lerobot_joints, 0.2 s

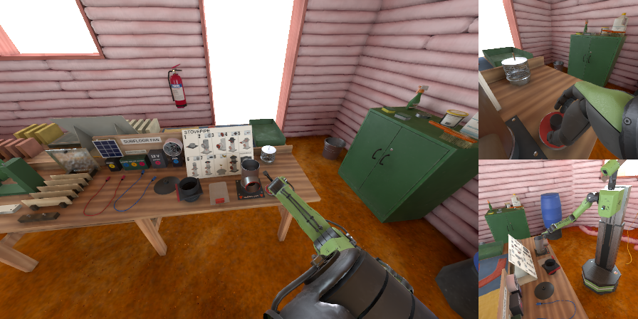R joints 8 40 77 -59 106, 525 -553 60, 53 -1 -85, -2 -100 0, 46, tips 15 16 124, 24 77 126, 7 78 125, -10 40 66. Torso joints 721. Base. Head -34 38. Camera 122 -49 729, 65 -44 -62, -56 -83 0
{"j1.pos": 7.7, "j2.pos": 40.0, "j3.pos": 77.4, "j4.pos": -58.9, "j5.pos": 106.1, "grip.pos": 48, "thumb_x.pos": 15.1, "thumb_y.pos": 16.2, "thumb_z.pos": 124.3, "index_x.pos": 23.5, "index_y.pos": 77.4, "index_z.pos": 125.7, "middle_x.pos": 6.5, "middle_y.pos": 77.6, "middle_z.pos": 125.1, "ring_x.pos": -10.0, "ring_y.pos": 40.2, "ring_z.pos": 66.2, "t1.pos": 720.9, "forward.pos": 0.0, "left.pos": 0.0, "turn_left.pos": 0.0, "pan.pos": -34.2, "tilt.pos": 38.0}

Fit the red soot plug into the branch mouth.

{"j1.pos": 7.6, "j2.pos": 39.5, "j3.pos": 75.5, "j4.pos": -56.2, "j5.pos": 105.1, "grip.pos": 49, "thumb_x.pos": 15.3, "thumb_y.pos": 16.8, "thumb_z.pos": 124.5, "index_x.pos": 23.5, "index_y.pos": 76.8, "index_z.pos": 125.8, "middle_x.pos": 6.5, "middle_y.pos": 77.7, "middle_z.pos": 125.0, "ring_x.pos": -9.7, "ring_y.pos": 40.2, "ring_z.pos": 66.4, "t1.pos": 721.0, "forward.pos": 0.0, "left.pos": 0.0, "turn_left.pos": 0.0, "pan.pos": -34.2, "tilt.pos": 38.0}
